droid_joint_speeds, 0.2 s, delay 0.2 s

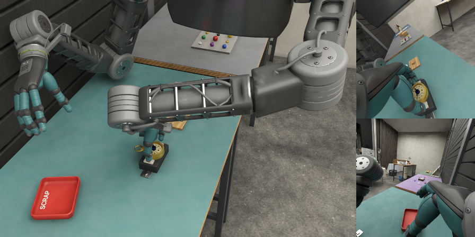R joints -1 16 22 130 55 -82 4, 468 -273 167, 19 50 -84, 95 10 28, 96, tips 15 -12 123, 21 106 124, 4 106 125, -13 107 122. L joints 79 3 -98 77 118 -86 -104, 367 -86 48, 0 -1 -100, 100 10 0, 61, tips 15 -9 125, 23 -84 125, 6 -85 125, -10 -40 66. Torso joints 391. Base. Camera 956 187 660, -73 -26 -63, -33 94 0

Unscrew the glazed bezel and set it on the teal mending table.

[0.01, 0.00, -0.01, 0.00, -0.01, 0.00, 0.01, 0.00, 0.000, 0.000, 0.000, 0.000, 0.000, 0.000, 0.000, 0.000, 0.000, 0.000, 0.000, 0.000, 0.03, -0.27, -0.11, -0.08, -0.40, -0.46, -1.10, 0.54, -0.002, -0.015, -0.001, 0.000, 0.039, 0.000, 0.000, 0.043, 0.000, 0.000, -0.004, 0.003, -0.001, 0.000, 0.000, 0.00]
